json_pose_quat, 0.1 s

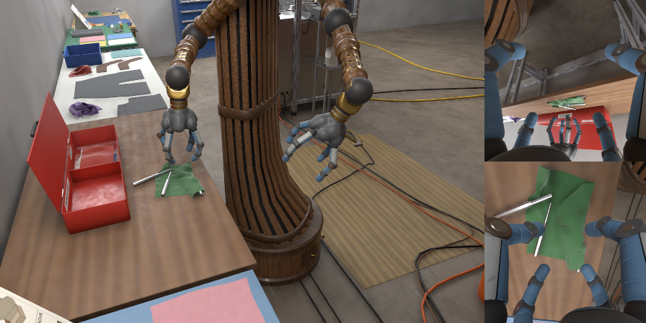R -100 -602 964, -6 -6 -100, 100 5 -6, 90, tips 0 -55 179, 55 0 179, 0 55 179, -54 0 179. L 331 -479 983, -50 -14 -86, 78 -51 -36, 160, tips 0 89 179, 90 0 179, 0 -90 179, -90 0 179. Base. Camera 654 -1505 1599, -42 75 -51, 88 47 -3
{"right": {"position": [-0.100, -0.602, 0.964], "rotation": [0.001, 0.687, 0.725, -0.042], "gripper": 0.090, "thumb": [0.000, -0.055, 0.179], "index": [0.055, 0.000, 0.179], "middle": [0.000, 0.055, 0.179], "ring": [-0.054, 0.000, 0.179]}, "left": {"position": [0.331, -0.479, 0.983], "rotation": [0.067, -0.829, -0.491, 0.259], "gripper": 0.160, "thumb": [0.000, 0.089, 0.179], "index": [0.090, 0.000, 0.179], "middle": [0.000, -0.090, 0.179], "ring": [-0.090, 0.000, 0.179]}, "base": [0.000, 0.000, 0.000]}

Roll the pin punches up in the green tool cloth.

{"right": {"position": [-0.095, -0.600, 0.955], "rotation": [0.001, 0.681, 0.731, -0.029], "gripper": 0.100, "thumb": [0.000, -0.061, 0.179], "index": [0.062, 0.000, 0.179], "middle": [0.000, 0.062, 0.179], "ring": [-0.061, 0.000, 0.179]}, "left": {"position": [0.331, -0.480, 0.983], "gripper": 0.159, "thumb": [0.000, 0.090, 0.179], "index": [0.090, 0.000, 0.178], "middle": [0.000, -0.089, 0.178], "ring": [-0.090, 0.000, 0.178]}}
